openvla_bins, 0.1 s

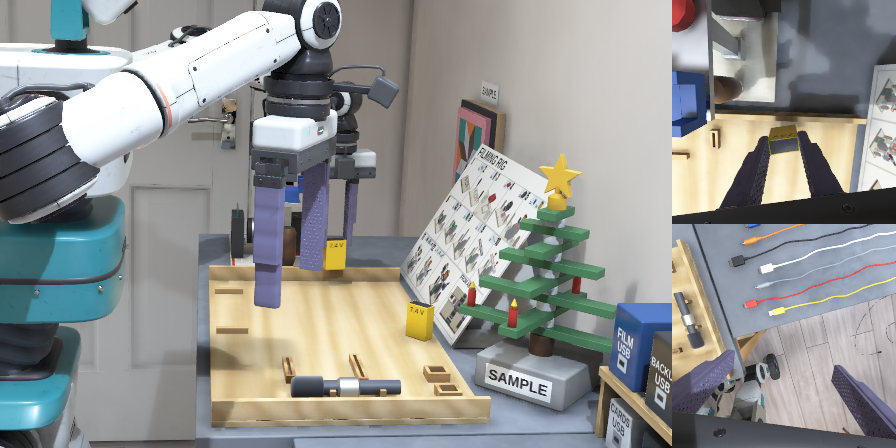R -46 53 972, -5 97 24, -28 21 -94, 128. L -2 28 1749, -5 97 24, 95 -3 31, 37. Base. Camera 535, 5 -97 -24

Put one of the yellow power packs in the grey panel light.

128 128 128 128 128 128 255 128 107 125 128 123 127 47 128 128 128
